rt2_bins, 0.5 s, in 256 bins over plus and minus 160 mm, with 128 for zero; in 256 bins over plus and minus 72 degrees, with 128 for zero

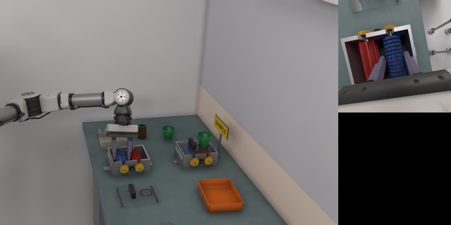R 755 163 44, -4 -44 -90, -98 -14 12, 45. Base. Camera 690 -1230 856, 15 90 -41, 99 -14 6

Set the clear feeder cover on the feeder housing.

0 128 124 174 126 127 150 82 128 128 128
